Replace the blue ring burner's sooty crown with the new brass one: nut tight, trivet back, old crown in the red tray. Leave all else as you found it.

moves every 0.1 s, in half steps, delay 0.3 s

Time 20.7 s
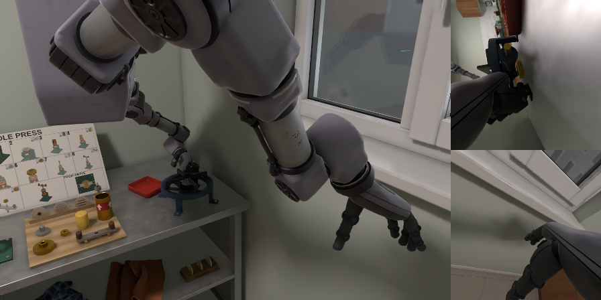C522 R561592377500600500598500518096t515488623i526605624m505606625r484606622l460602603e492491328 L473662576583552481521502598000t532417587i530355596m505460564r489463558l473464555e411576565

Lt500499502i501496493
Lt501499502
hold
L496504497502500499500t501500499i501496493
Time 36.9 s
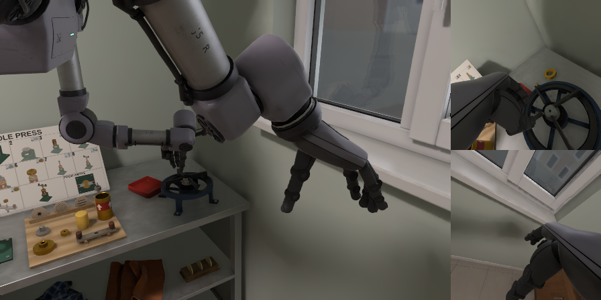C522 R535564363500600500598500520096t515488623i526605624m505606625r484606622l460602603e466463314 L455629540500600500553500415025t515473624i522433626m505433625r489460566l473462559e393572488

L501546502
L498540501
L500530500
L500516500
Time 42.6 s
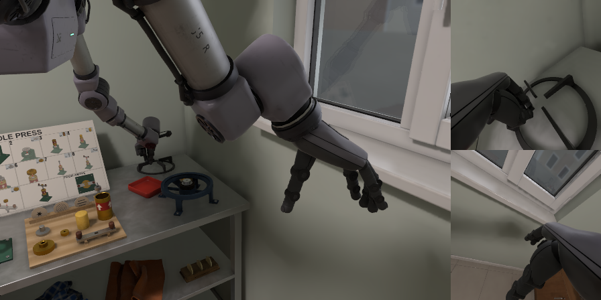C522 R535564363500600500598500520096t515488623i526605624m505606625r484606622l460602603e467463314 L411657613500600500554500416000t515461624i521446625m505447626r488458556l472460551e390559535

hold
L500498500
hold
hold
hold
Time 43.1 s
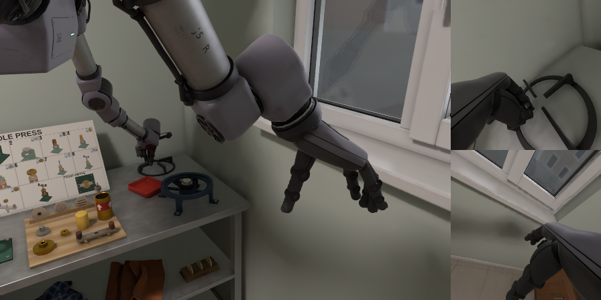C522 R535564363500600500598500520096t515488623i526605624m505606625r484606622l460602603e467463314 L411657613500600501554500416000t515461624i521446625m505448625r488458556l472460551e392560535

L500500500t503476489i499514494m500512493
Lt500496499i500502499m500502499
Lt500501500i500499500m500499500
hold
Li500499500m500499500
Lt500500499
Lt500503499i500496499m500496499
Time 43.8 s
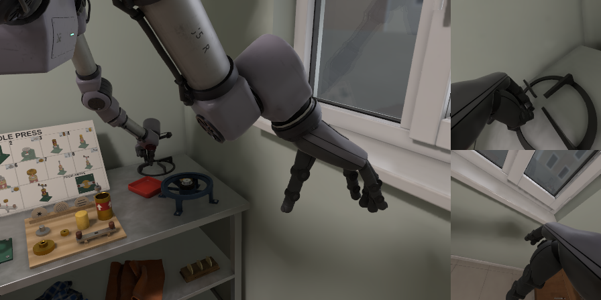C522 R535564363500600500598500520096t515488623i526605624m505606625r484606622l460602603e466463314 L411657613500600500554500416003t515463624i521444626m505446626r488458556l472460551e392560535

Lt500508500i501492500m500490499r500501504l500501503
Lt500511501i501490500m500488500r500502506l500501504
Lt500511501i501490500m500488500r500502507l500501505
Lt500509500i501491500m500491500r500501505l500501505
Lt500505500r500500504
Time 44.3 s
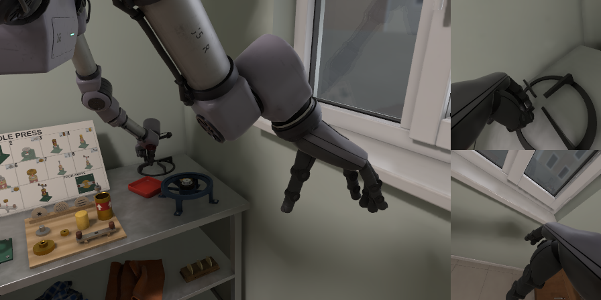C522 R535564363500600500598500520096t515488623i526605624m505606625r484606622l460602603e466463314 L411657613500600500554500416011t515467623i522440625m505441625r488458557l472461552e392560535

hold
Ll500500501
hold
hold
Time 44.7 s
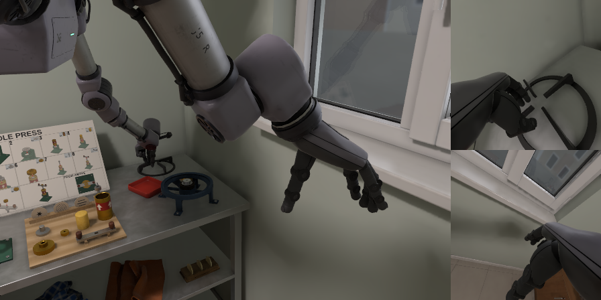C522 R535564363500600500598500520096t515488623i526605624m505606625r484606622l460602603e466463314 L411657613500600500554500416035t515478624i523428625m505428625r489460565l473462558e392560535

L501496502
L500484500
L500466500500506500500
L500444500500522500500
L503426496500544500500
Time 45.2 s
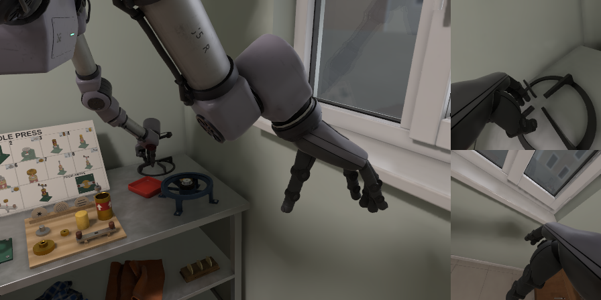C522 R535564363500600500598500520096t515488623i526605624m505606625r484606622l460602603e466463314 L411657613500600500554500416037t515479624i523427625m505428625r489460566l473462559e392560535

L509414487500574500500
L519416474498598501500
L527428463498608501500
L534442455497612499500
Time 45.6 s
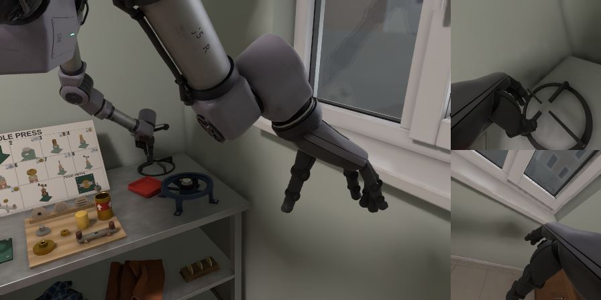C522 R535564363500600500598500520096t515488623i526605624m505606625r484606622l460602603e466463314 L412644613500600501535501406037t515479624i523427625m505428625r489460566l473462559e375555538

L540458448497610499500
L539470446497602499500
L531482457496578497500
L524490467496558497500
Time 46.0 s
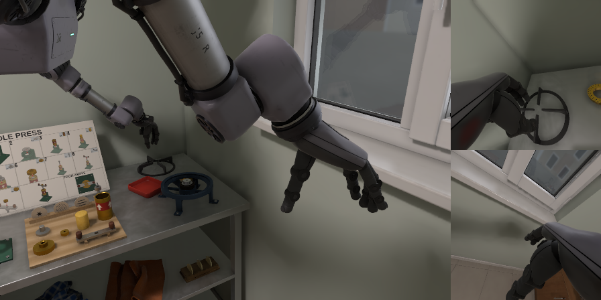C522 R535564363500600500598500520096t515488623i526605624m505606625r484606622l460602603e466463314 L417630605499600501460500408037t515479624i523427625m505428625r489460566l473462559e353535547

L520494473499548498500
L522494472499546498500
L521494475500546500500
L521496475500544500500
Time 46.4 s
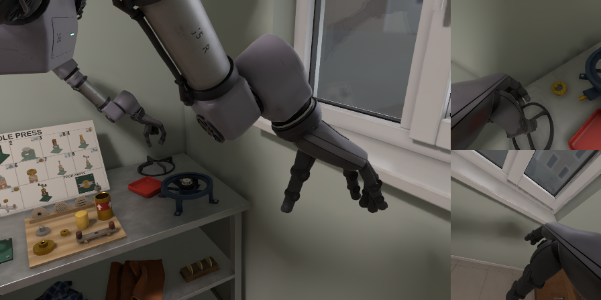C522 R535564364500600500598500520096t515488623i526605624m505606625r484606622l460602603e466463314 L423627596500600500419500441037t515479624i523427625m505428625r489460566l473462559e350525552

L520500473500542500500
L520500471500540500500
L520500473500542500500
L519500474499542503500
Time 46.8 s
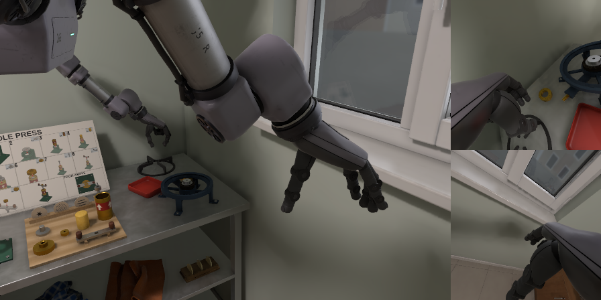C522 R535564363500600500598500520096t515488623i526605624m505606625r484606622l460602603e466463314 L428626590500600500405500469037t515479624i523427625m505428625r489460566l473462559e352524555

L520498473499542503500
L521498470499544503500
L523498469498544501500
L523498469498546501500
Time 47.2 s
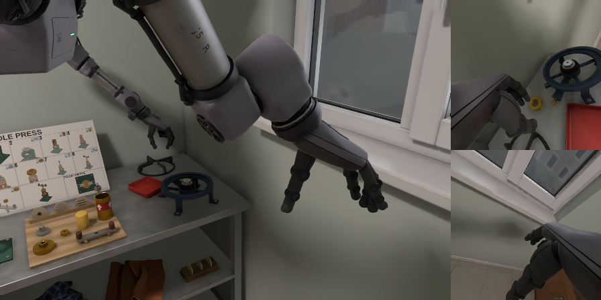C522 R535564364500600500598500520096t515488623i526605624m505606625r484606622l460602603e467463314 L432626585500600500400500498037t515479624i523427625m505428625r489460566l473462559e357519560

L525500464498554501500
L537500447500576500500
L553500429500598500500
L564502415500606500500
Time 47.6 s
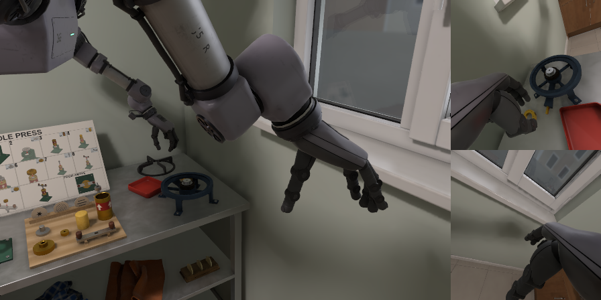C522 R535564363500600500598500520096t515488623i526605624m505606625r484606622l460602603e467463314 L436626578500600500405500530037t515479624i523427625m505428625r489460566l473462559e363519563

L570508408499604503500
L568514409501606502500
L562522416501608502500
L551532434501604502500
